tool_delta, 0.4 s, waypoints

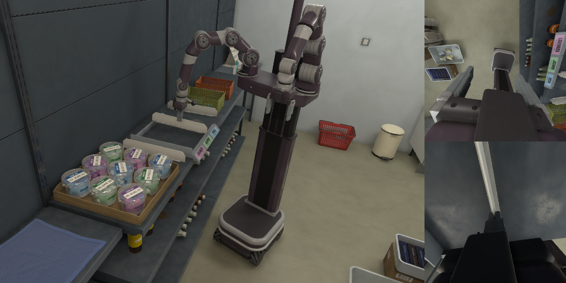R -130 825 1735, -3 100 1, 29 0 96, 2. L 355 563 1319, 0 100 0, -80 0 60, 94. Base. Camera 905, 4 49 87, 100 -9 0

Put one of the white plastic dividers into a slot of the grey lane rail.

R496500512500499500498 L500500500500500500500 B500500500
